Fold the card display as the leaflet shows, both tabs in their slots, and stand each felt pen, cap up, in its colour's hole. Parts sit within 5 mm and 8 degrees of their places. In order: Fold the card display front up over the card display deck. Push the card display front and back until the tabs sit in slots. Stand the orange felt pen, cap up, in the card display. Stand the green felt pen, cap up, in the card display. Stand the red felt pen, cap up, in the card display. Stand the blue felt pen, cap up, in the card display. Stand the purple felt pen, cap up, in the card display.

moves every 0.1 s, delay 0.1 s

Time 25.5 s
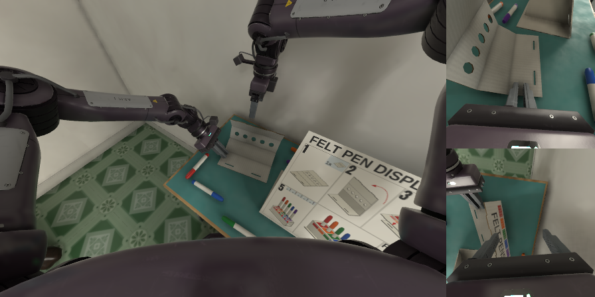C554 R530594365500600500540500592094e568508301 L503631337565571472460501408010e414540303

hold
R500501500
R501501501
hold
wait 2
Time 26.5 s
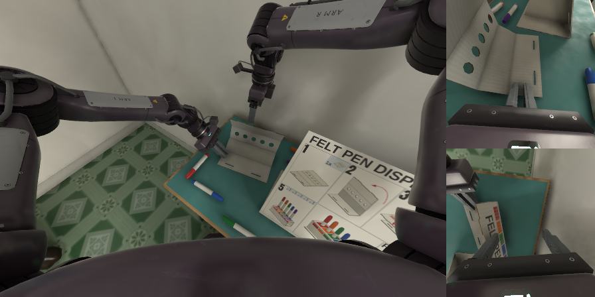C554 R530603364499600496540504591094e570514304 L503631337565571472460501408010e414540302

R489511475489500506500
R490510475488500505500
R490513474488499505500
R488516473489499505500 L499511498
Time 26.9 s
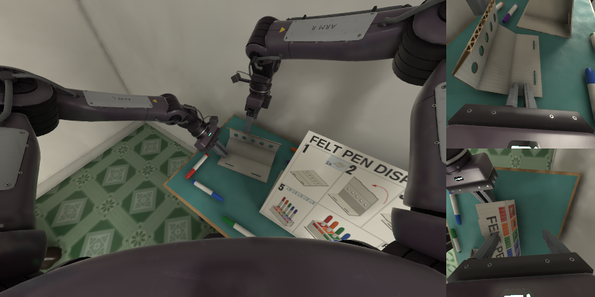C554 R525608353491597479539523589094e571519306 L503631337565571472460501408010e414540302

R488519472488500505500
R489521472489500504500
R490527474498500501500
R490532476507500497500
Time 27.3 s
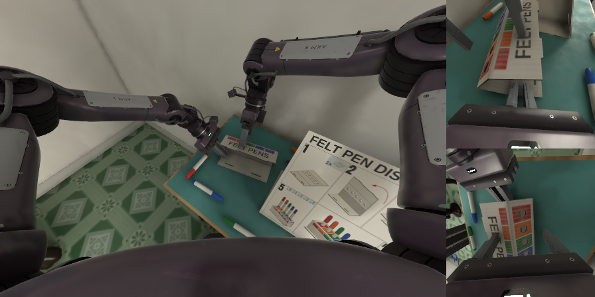C554 R519618341486593467537536586094e575526308 L503631337565570472460501408010e414540302

R491527476512500495500e512505498
R491518478514500494500e507498497
R494508487510500496500e503500499
R497502495
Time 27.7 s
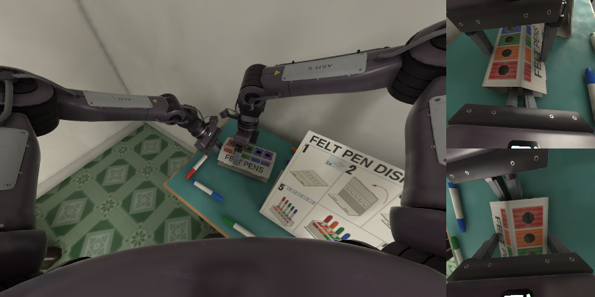C554 R516626333493598484540518590094e579527307 L503631338565571472460501408010e414540303

hold
R500501500499500500490
R500501500500500500472
hold
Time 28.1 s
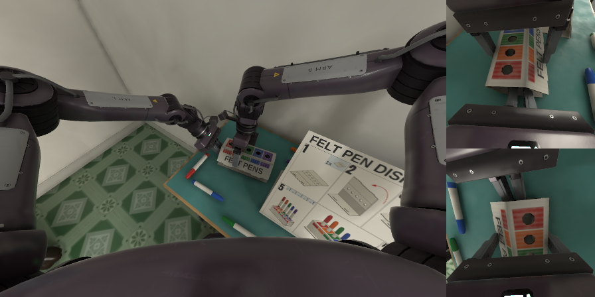C554 R515626332493598484539518590094e579527307 L503631337565570472460501408010e414540303

hold
hold
hold
R500501499499500501495
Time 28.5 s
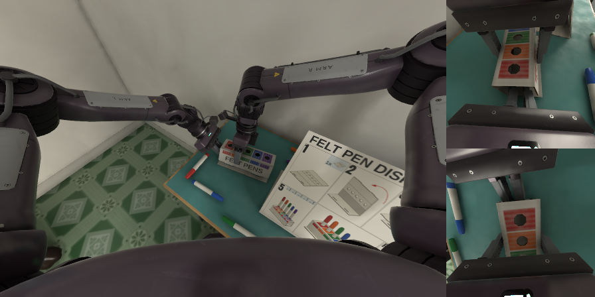C554 R515626333493599484540517590069e579527307 L503631337565570472460501409010e414540303

hold
R500501499501500499500
R500498497507500496500
R498496494513500494500
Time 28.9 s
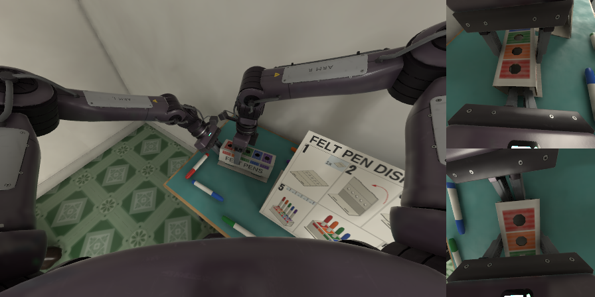C554 R515626332495599488540513591067e579526307 L503631337565570472460501409010e414540302

R498500495514500494496
R499506496512500495509 L499511498
R500508498507500497500
R500507500
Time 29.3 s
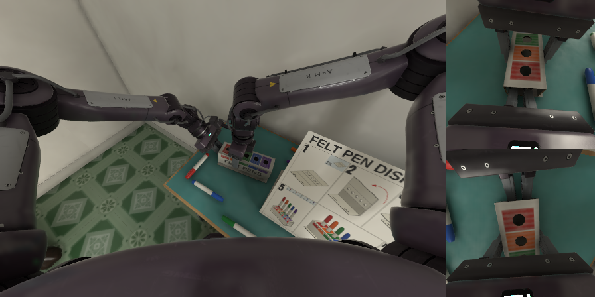C554 R515627331502600505541495591066e577525307 L503631338565571472460501409010e414540303

R500500500500500500500
hold
hold
hold
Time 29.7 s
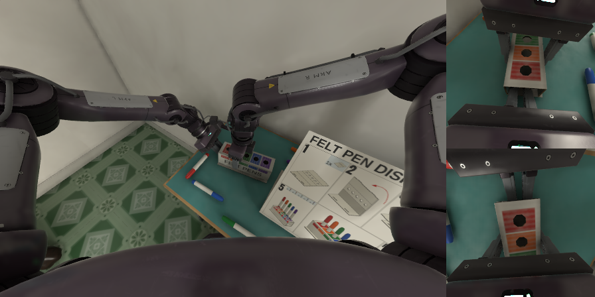C554 R515627330501600504541496591068e577525307 L503631337565570472460501409010e414540303

hold
R501502501
R501506502502500499500
R501507502
R501507502501500499497
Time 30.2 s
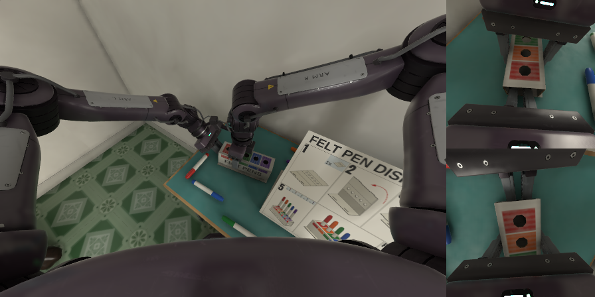C554 R515628331502600505540494591068e576525308 L503631338565571472460501409010e414540303

R502506503501500499506
R503506503
R502505503
R502503502500500500500
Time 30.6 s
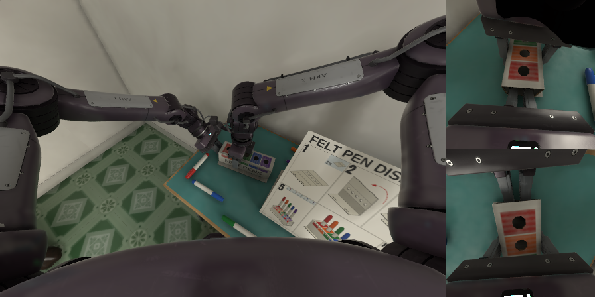C554 R515630332502600505540494591066e576526308 L503631338565570472460501409010e414540303

hold
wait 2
R500500500500500500500
hold
hold
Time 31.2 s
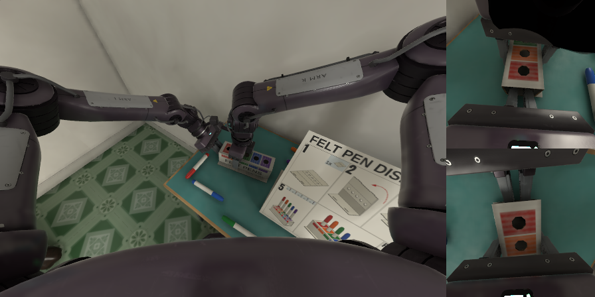C554 R515630332502600505540495592065e576526308 L503631338565570472460501408010e414540303

hold
hold
R501500500500500500514
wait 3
R500500500
hold
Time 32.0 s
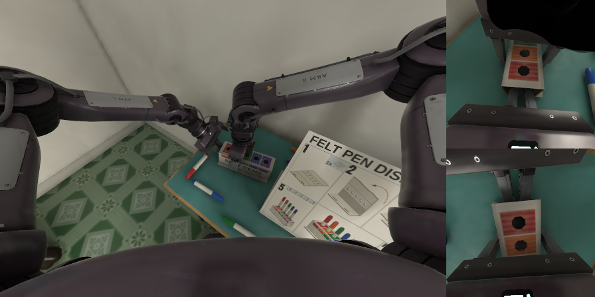C554 R515630332502600505540495592079e576526308 L503631338565570472460501408010e414540303

R500495500 L499508498
R500484500 L499501498
R500472500 L496494499
R500461499 L488489502
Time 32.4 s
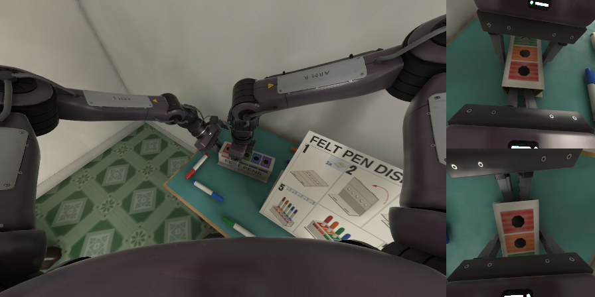C554 R515625331502600505540495591079e577523305 L502631337564571472460500408010e413539301

R504463498500501498500e501480491 L483484505
R514480500499505494500e494484495 L483483506
R526496503498508490500e489486497 L486479506e493493495
R539501506498509489500e495489495 L491470504e492491494
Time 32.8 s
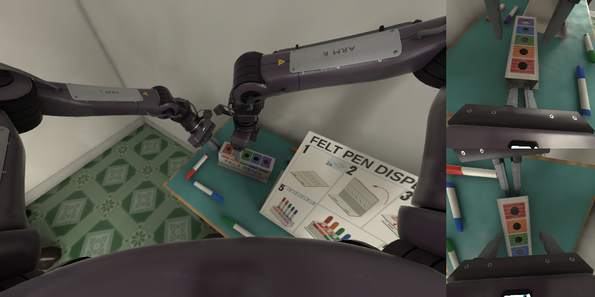C554 R519613332508600504544493589079e576515302 L495624340564572472460500408010e409535299

R547500506498508491500e506494494 L496462501
R551499506498507492500 L500457499
R553500507499506492460 L502458498500500501528
R552503507499506492460 L502463499
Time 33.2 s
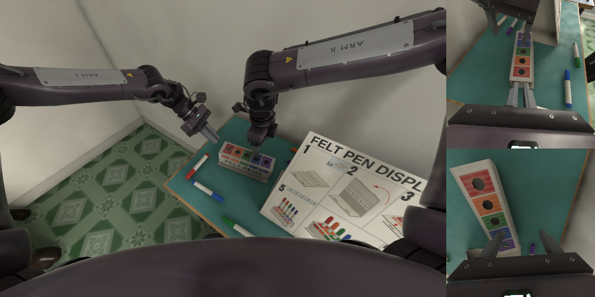C554 R540613335522598499553489584079e582513299 L494606340564572473461500408010e406526294

R550506507498506492460e508503498 L500470499
R550510507498506492500e505504500 L500478499
R547512507499507491500 L500486499
R543514506499507491460 L500493499
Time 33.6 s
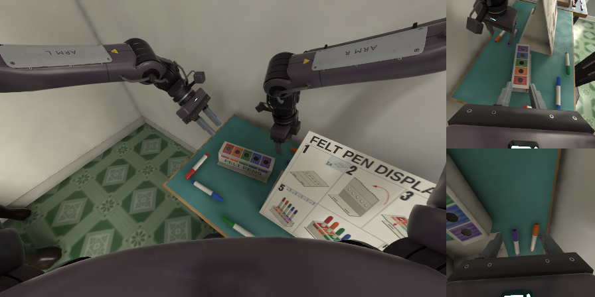C554 R563617339533594493560485579062e586515298 L494595340564572473461500408038e405522292

R536515504499506491500 L500498499
R524513502499506492500
R512509501500505494500
R504504500
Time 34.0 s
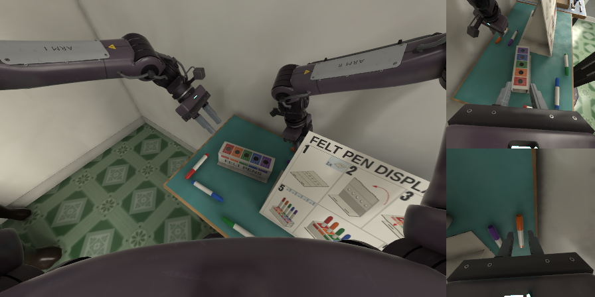C554 R577623340543589487565479573030e584520301 L494594340564572472460500408038e405522292

R501500499500500499500
hold
hold
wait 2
R499499499
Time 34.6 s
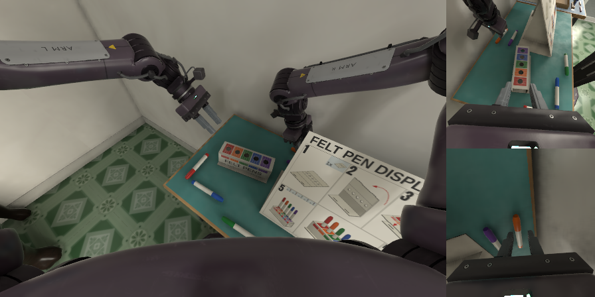C554 R577624341545588487565478572030e584520302 L494594340564572472460500408038e405522292

R499499498
hold
hold
R501504499
R502509499
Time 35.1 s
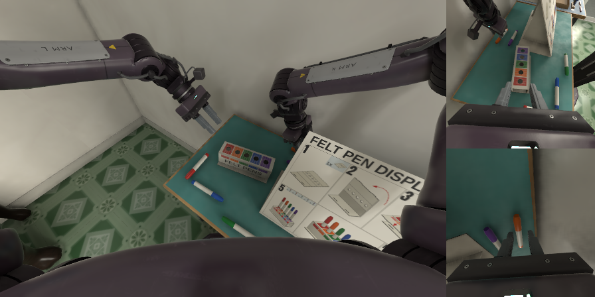C554 R577624340545588487565477572030e584521302 L494594340564572472460500408038e405522292

R502512498
R501512498
R500511499
R500508499
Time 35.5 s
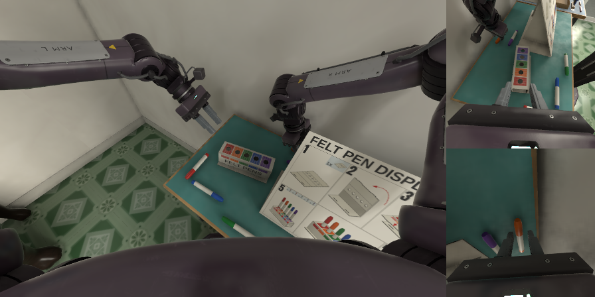C554 R578629340545588487565478572030e584524303 L494594340564572472460500408038e405522292

R500504499
hold
R499500499500500500470
hold
hold
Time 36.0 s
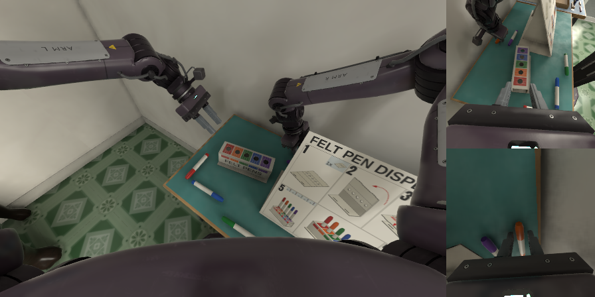C554 R578631340545588487565478572029e583525304 L494594340564572472460500408038e405522292

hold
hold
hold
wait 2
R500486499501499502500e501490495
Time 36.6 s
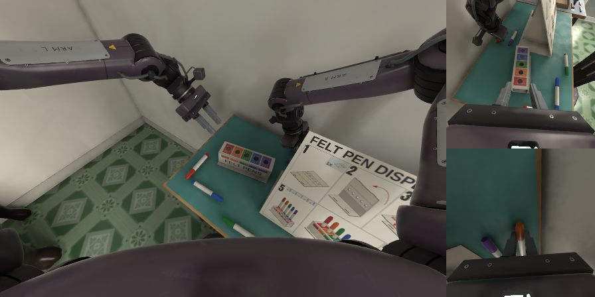C554 R578631340545588487565478572016e583525304 L494594340564572472460500408038e405522292

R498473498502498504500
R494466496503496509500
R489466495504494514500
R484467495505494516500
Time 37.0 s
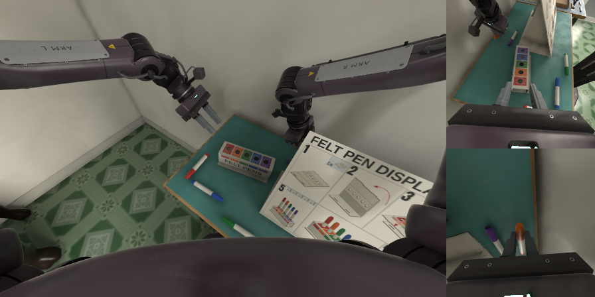C554 R576619339536593492564481575017e593516294 L494593340564572472460500408038e406522292

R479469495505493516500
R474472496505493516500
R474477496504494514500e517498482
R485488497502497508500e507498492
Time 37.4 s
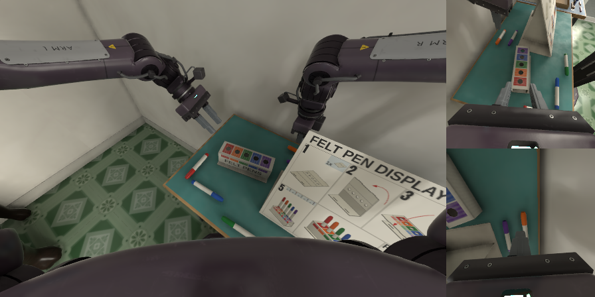C554 R566606338512599503559490580000e604513282 L494593340564572472460500408038e405522292

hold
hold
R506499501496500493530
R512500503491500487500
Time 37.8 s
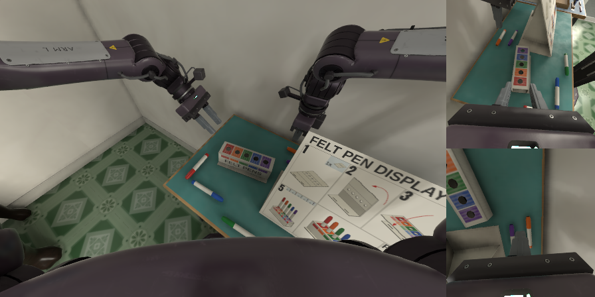C554 R564605338509600503558492581000e602513284 L494594340563572472460500408038e405522292

R516510506490501485500
R518522507491501486500
R516532504493500488500
R511537502494500490500
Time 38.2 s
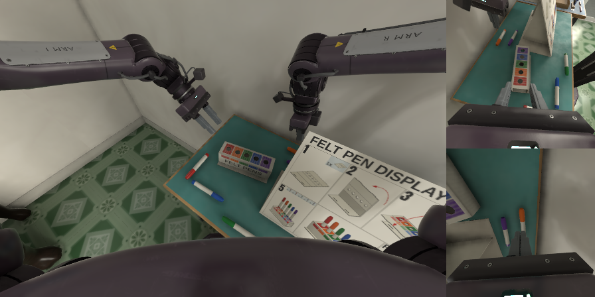C554 R572612341530595488557492582015e589515296 L494594340564572472460500408038e406522292

R507531501496500493500e476517522
R503521500498500496500
R500509499499500498500
R500502498500500499500
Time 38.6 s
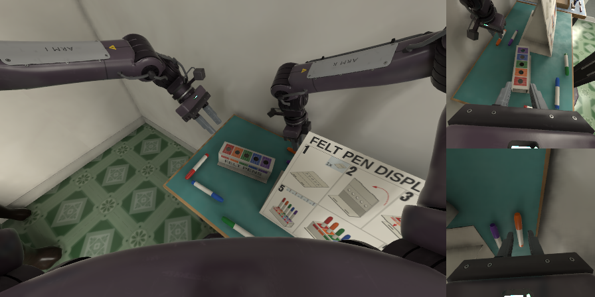C554 R574624341539590483556492582030e582520302 L494594340564572472460500408038e405522292

hold
R500499499
hold
hold
R500504499
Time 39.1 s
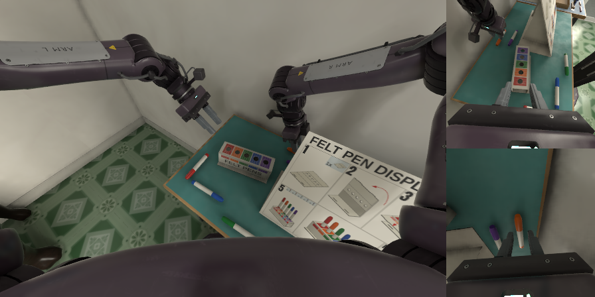C554 R574624341539590483556491582030e582520302 L494594340564572472460500408038e405522292

R500510499
R500512499
R500512499
R500510499
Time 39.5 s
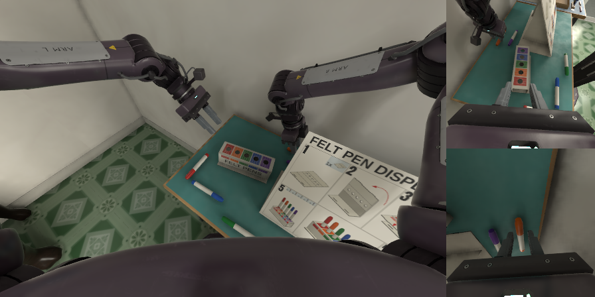C554 R574629341539590483556491582030e581523304 L494594340564572472460500408038e405522292

R500507499
R500504498
hold
hold
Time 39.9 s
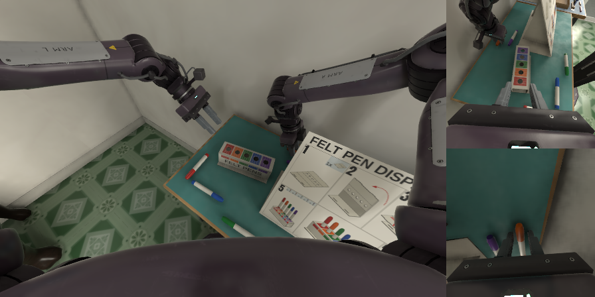C554 R574632341539590483556491582030e581525305 L494594340564572472460500408038e405522292

R500499499500500500470
hold
hold
hold
hold
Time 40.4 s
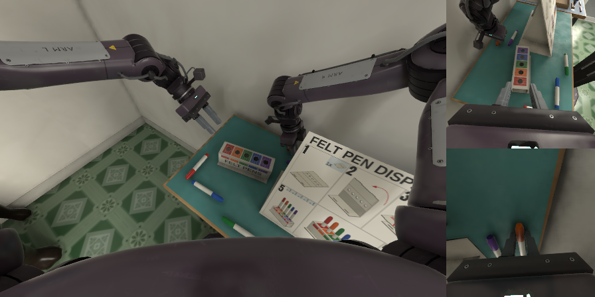C554 R574632341539590483556491582016e581525305 L494594340564572472460500408038e405522292

hold
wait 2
R499487499501500501500
R498474498501499504500
R495467496502497509500
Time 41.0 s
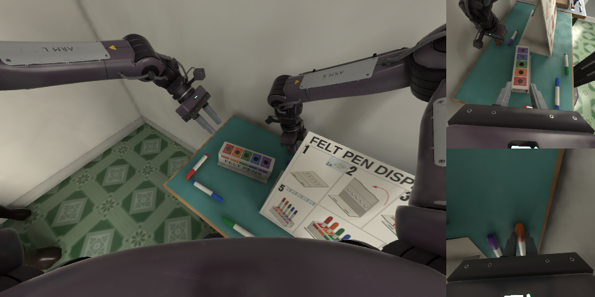C554 R574628341538591484556491582015e584521302 L494594340564572472460500408038e405522292

R490465495503495514500e527480475
R485466495504494516500e527483473
R480469495504494517500
R475472496504494517500
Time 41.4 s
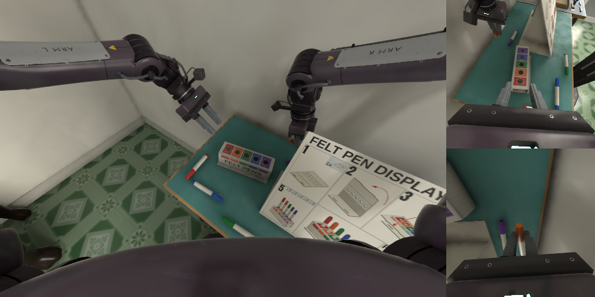C554 R569613340519598491550498586015e597514290 L494594340564572472460500408038e405522292

R472474495504494517500
R469476495504494517500
R467478495504494516500
R465482495503494516500
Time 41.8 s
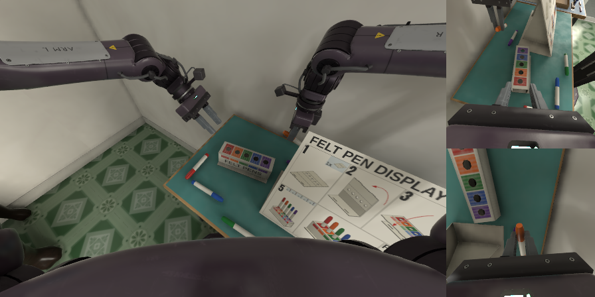C554 R556602338493600498541504591015e606515281 L494594340564572472460500408038e405522292

R464485495503494517500
R463487496504494517500
R463488496504494517500
R464489495504494517500
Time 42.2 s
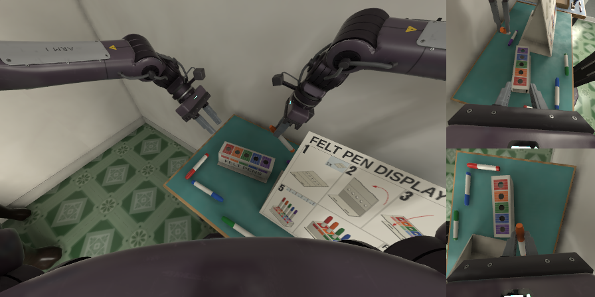C554 R540596336468595502531508595015e612520278 L494594340564572472460500408038e405522292

R465490496504495517500
R467490496504495517500
R469491496505494517500
R471493496505494517500
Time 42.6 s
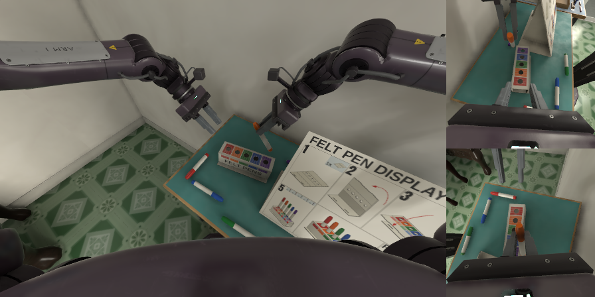C554 R524591335445583504520509598015e616527276 L494594340564572472460500408038e405522292

R474494495504494517500
R479495495504494517500
R484497496504494517500
R489500496504494517500
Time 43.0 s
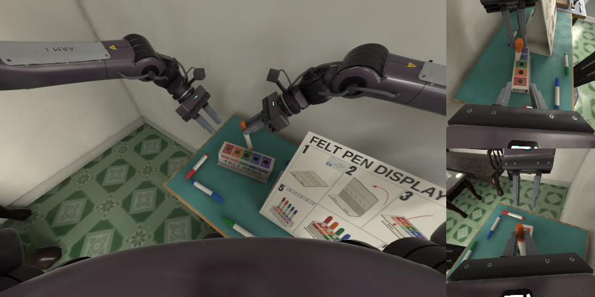C554 R514589333425566502509506599015e619535274 L494594340564572472460500408038e405522292

R493502496504494517500
R498504496504495515500
R501505496503496512500
R501503497502498507500
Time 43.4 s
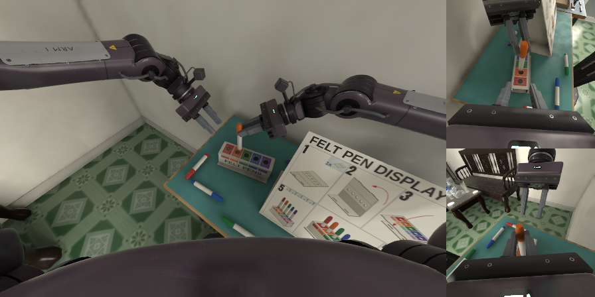C554 R512590332412547499499501600015e622542272 L494594340564572472460500408038e405522292

hold
hold
R500499499
R500499499
R499500499
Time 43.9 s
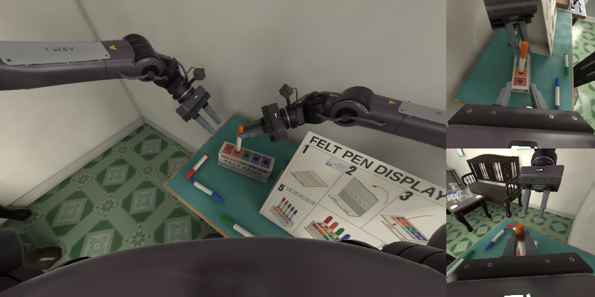C554 R512591332410543498498500600015e622543271 L494594340564572472460500408038e405522292

R498501498
R498503498
R499504499
R500505499
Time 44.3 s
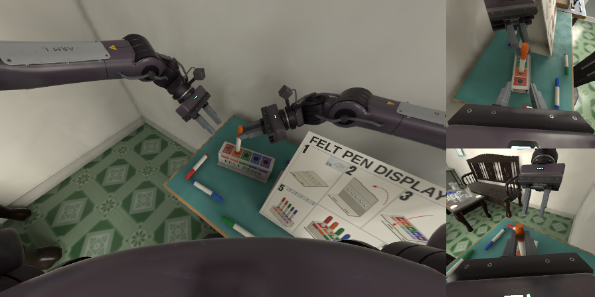C554 R512592332410543498498500600015e622543272 L494594340564572472460500408038e405522292

R500506499
Re497498504
R499500499
hold
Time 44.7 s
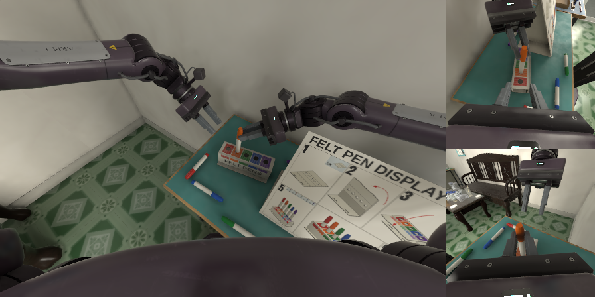C554 R512594332410543498498500600015e622543272 L494594340563572472460500408038e405522292

hold
R500510499 L502499485500502500500
R499521499 L505499470500503499500
R499523498 L507499459500503499500
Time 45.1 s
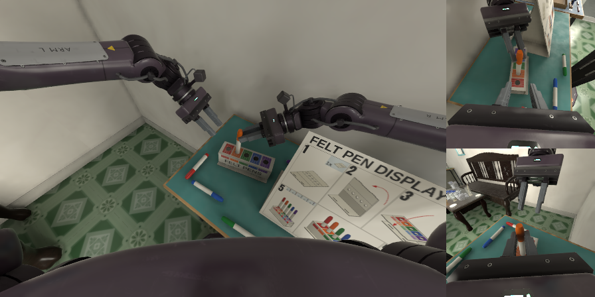C554 R512599331410543498498500600015e621544273 L495594334563572471458500409038e403522291

R499522498 L508500451500503500500
R499518499 L509499447500503500500e485500488
R500512499500500500510 L509500447e485500488
R500506499 L509504447500502499500e488504491
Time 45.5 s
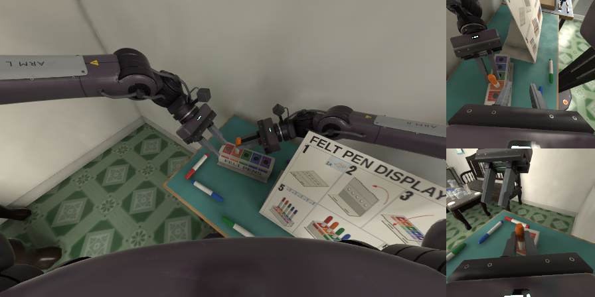C554 R512607331410543498498500600015e620546275 L499594312562572469455500411038e395523285

R500502499 L509511448499503499500e492507496
L509519452499503499500e496509501
L508526455500502500500e500511505
L507532458500502500500e503514509
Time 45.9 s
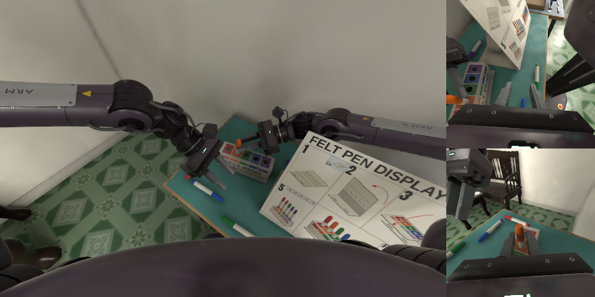C554 R512608332410543498498500600025e620546276 L504602290561571466452500412038e393526285

L506535461500502499500e507516512
L505535467500502499500
R500498499 L504534473500502500500
R507492499 L503528481500502500500
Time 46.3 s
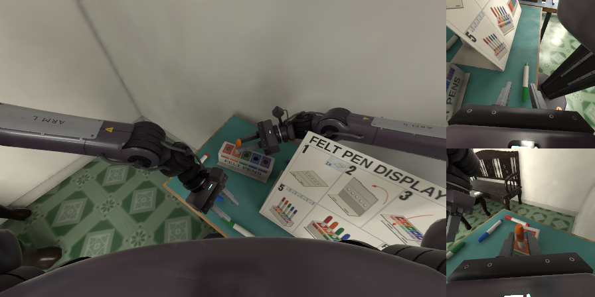C554 R512607332410543498498500600025e620546276 L506618275561571464449500414038e396534291

R514484500 L501519491
R517481500500500495500 L500510496
R518480500500500489500
R519477500501500485500e501482493
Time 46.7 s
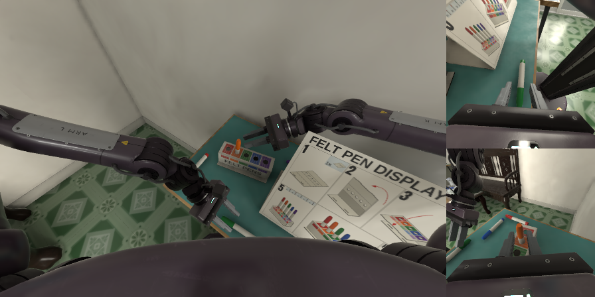C554 R519600332413550499498500600025e623543270 L507624273561571463448500414038e398538293

R521474500501499484512
R524471500500499484500
R526469501500500484500
R524470501500500484500
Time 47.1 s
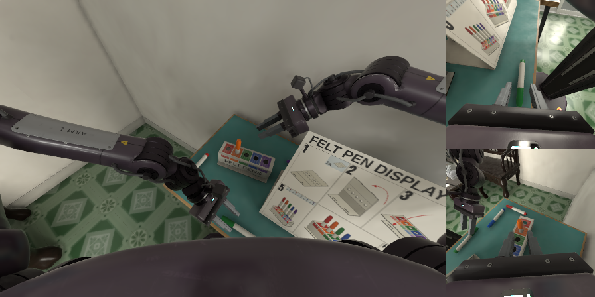C554 R530587333428569499498500600037e623535267 L507623273561571463448500414038e398538293

R521474500500500484500
R515480500500499485500
R510486500500499487500
R504493499500500492500
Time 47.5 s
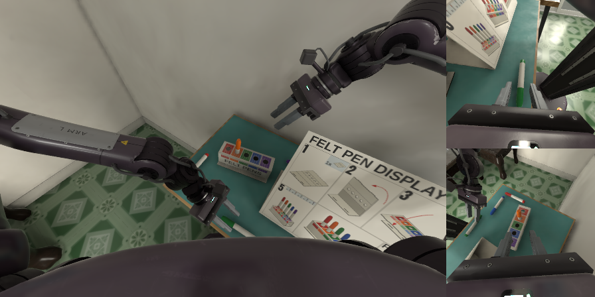C554 R538579333444583499498500600037e619526270 L507623273561571463448500414038e398538293

hold
R500500499500500499500
hold
R499499499 L499500499500501500500
